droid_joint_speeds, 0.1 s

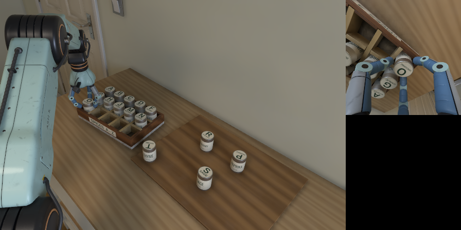R joints -46 54 62 -4 61 -53, 451 470 76, 1 0 -100, -19 98 0, 50, tips 0 -33 147, 28 16 147, -29 17 146. Torso joints 317. Base. Camera -14 -304 678, 63 47 -62, 61 -79 1

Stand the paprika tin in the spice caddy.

[0.00, -0.06, -0.02, 0.00, 0.09, 0.00, 0.65, 0.000, 0.000, 0.000, 0.000, 0.000, 0.000, 0.000, 0.000, 0.000, 0.000, 0.000, 0.000, 0.00]
